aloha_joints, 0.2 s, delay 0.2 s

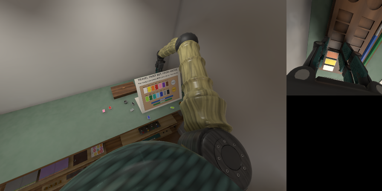R joints 108 40 7 51 -23 -56 77, 833 -735 42, -1 1 -100, -98 18 1, 35. Torso joints 660. Base. Head -33 48. Camera 117 -45 727, 56 -37 -74, -55 -83 0
[1.890, 0.706, 0.124, 0.896, -0.397, -0.976, 1.338, 0.32, 0.660, 0.000, 0.000, 0.000, -0.584, 0.832]

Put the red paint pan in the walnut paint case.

[2.037, 0.677, 0.063, 1.102, -0.442, -0.909, 1.442, 0.40, 0.659, 0.000, 0.000, 0.000, -0.583, 0.831]
